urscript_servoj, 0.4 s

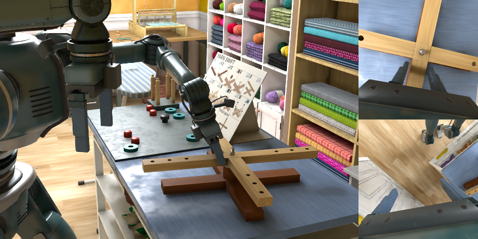R joints -8 126 29 110 -50 93 -147, 353 -326 360, 0 0 -100, 0 100 0, 110. L joints 91 44 -103 103 -112 76 85, 518 212 96, 31 12 -94, 36 -93 0, 49. Torso joints 399. Base. Camera 614 -1028 634, -16 93 -33, 99 17 0
servoj([-0.1383, 2.1968, 0.5037, 1.9163, -0.8795, 1.6246, -2.5698]) # right
rq_move(0) # right
servoj([1.5899, 0.7664, -1.7913, 1.8019, -1.9501, 1.3216, 1.4816]) # left
rq_move(141) # left
set_torso([0.399])
set_base([0.000, 0.000, 0.0000])

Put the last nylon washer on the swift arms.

servoj([-0.1393, 2.1975, 0.5041, 1.9173, -0.8795, 1.6233, -2.5687]) # right
servoj([1.6885, 0.9027, -1.7688, 1.9000, -1.8988, 1.3860, 1.4412]) # left
